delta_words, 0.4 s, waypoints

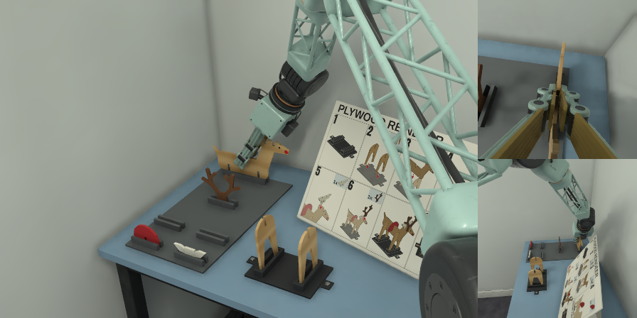R -49 787 1470, -49 81 32, 54 0 84, 5. Camera 845, -4 47 88, 100 8 0

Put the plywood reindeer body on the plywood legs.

R right 12 up 58 near 50 tipaway 0 close 5
